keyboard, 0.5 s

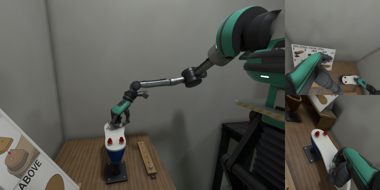R -101 326 639, 1 100 1, -74 2 -67, 13, tips 18 27 106, 17 66 108, 7 43 74, -10 40 66, -22 39 59. L -37 -151 229, -13 68 72, 85 -29 43, 96, tips 15 12 123, 21 -106 124, 4 -106 125, -13 -107 122, -28 -104 102. Base. Camera 494, 1 24 97, 100 -2 0

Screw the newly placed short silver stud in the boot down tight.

R> a1 r1 s1 q44 x7 thumb 0 5 0 index 1 -6 0
